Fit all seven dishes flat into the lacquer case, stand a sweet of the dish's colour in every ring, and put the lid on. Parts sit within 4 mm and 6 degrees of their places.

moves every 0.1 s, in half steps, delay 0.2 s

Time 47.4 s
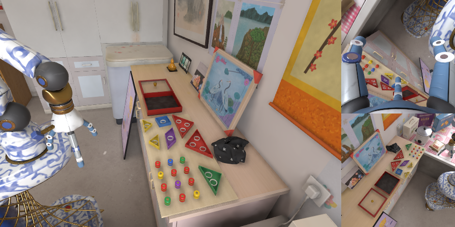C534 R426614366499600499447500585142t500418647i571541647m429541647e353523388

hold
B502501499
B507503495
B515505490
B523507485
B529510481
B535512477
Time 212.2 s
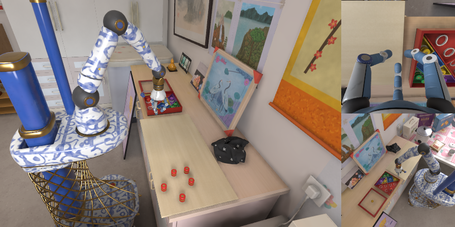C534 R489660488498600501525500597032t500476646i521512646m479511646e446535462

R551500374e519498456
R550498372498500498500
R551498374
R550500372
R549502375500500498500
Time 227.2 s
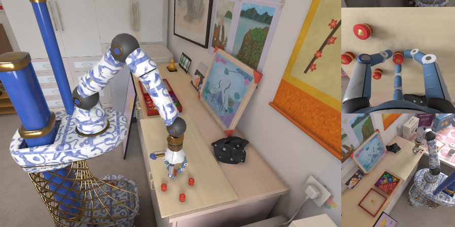C534 R510671390500600500525500597031t500476647i520512646m480511647e464546416

Rt500505500
Rt500505500i496498500m505497500
Rt500503500i496498500m502498500
Rt500502499i497498499m503498498
Rt500506497i492495496m509495495
Rt500510495i488493493m514492492
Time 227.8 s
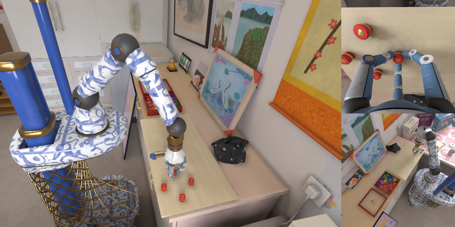C534 R510671390500600500525500597022t500481647i517510647m484510648e464546416

R500498500t500511494i487492492m514492492
R500490500t500511495i487493493
R500476500
R500454502m513492493
R499440504
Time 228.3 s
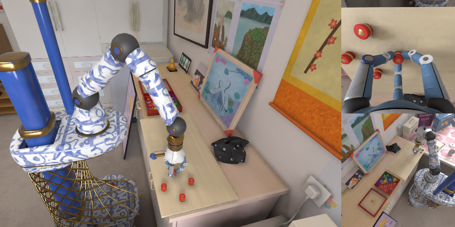C534 R510669390500600500525500597019t500482646i516509646m485509646e462545417

R495450517
R492468538502500500500
R485484571
R478494601
R473500620
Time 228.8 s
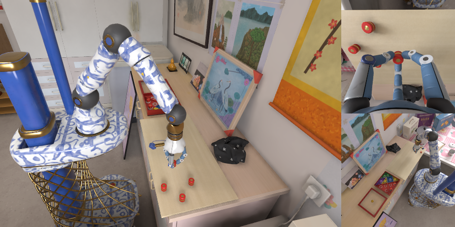C534 R509658396501600500526500597019t500482646i516509646m485509646e455538423

R472500630
R471498632
R469500635
R471500634
R471500636
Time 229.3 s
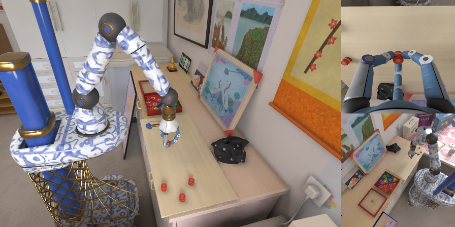C534 R502658429501600500525500597019t500482646i516509646m485509646e448532438

R471498634
R471498634
R471500634
R473500634
R473500634
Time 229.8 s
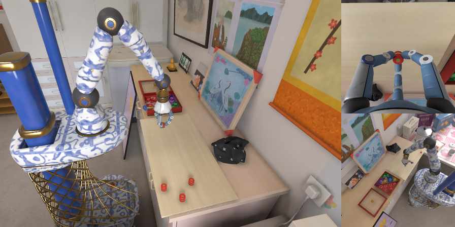C534 R494657466501600499525500597019t500482646i516509646m485509646e444531452

R471500632e496514561
R471500634e494518564
R471500634502500502500e498524563
R471502636
R473506632
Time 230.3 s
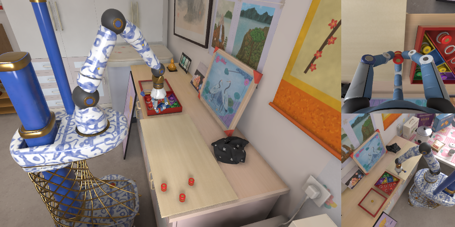C534 R486658502501600499525500597019t500482646i516509646m485509646e443536469

R475508621
R478508603
R485506571
R492506542
R499504516
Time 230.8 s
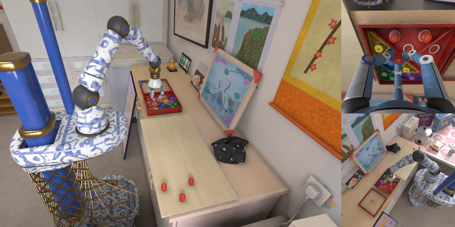C534 R479659534500600499526501597019t500482646i516509646m485509646e443544484

hold
hold
hold
hold
hold
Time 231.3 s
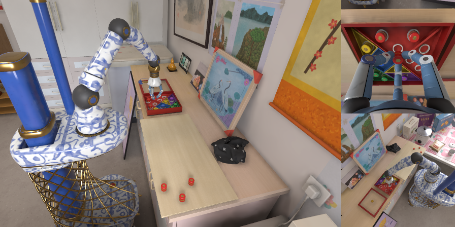C534 R479660537501600500526500597019t500482646i516509646m485509646e443545485

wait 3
R500502500
R502506500
R502512500
R502520500
R502526500
R502530500
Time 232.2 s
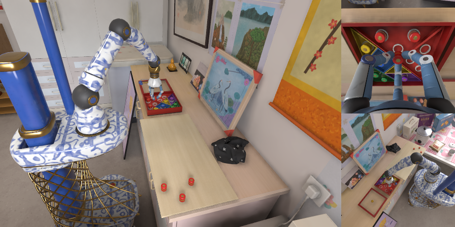C534 R479662537501600500526500597019t500482646i516509646m485509646e444547486

R500528500
R500524500
R500516500
R500508500
R500502500
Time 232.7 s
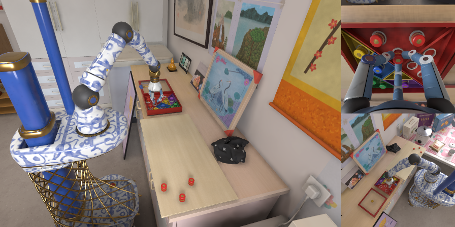C534 R480669537501600500526500597019t500482646i516509646m485509646e446550489

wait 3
Rt500505498i493496497m506496497
Rt500499500i499500500m501500500
Ri501500500m499500500
Rt500499500i501501500m499501500
Rt500498500i502501500m498501500
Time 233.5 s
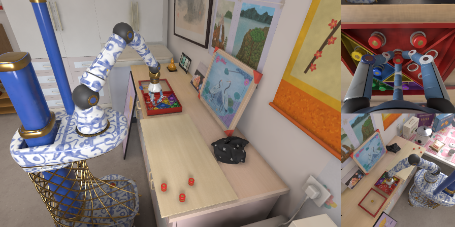C534 R480670537501600500526500597022t500481646i517509647m483510647e446550489

Rt500497500i502501500
Ri503501500m498501500
Rt500498500i502501500m498501500
Ri502501500m498501500
Rt500499500i501501500
R500494500t500499500
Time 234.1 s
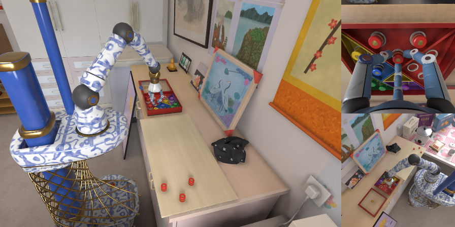C534 R480670537501600500526500597030t500477646i520511647m480511647e446550489

R500484500
R500468498
R500452498
R502454489500498500500
R508476474
R518492448500496500500
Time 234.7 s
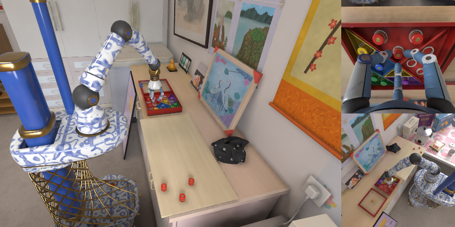C534 R480662537501600501525499597031t500476647i521512647m480512647e444546485

R527498417500494500500
R535498389498494500500
R539498374498492500500
R542500370500492500500
R544500367500492500500
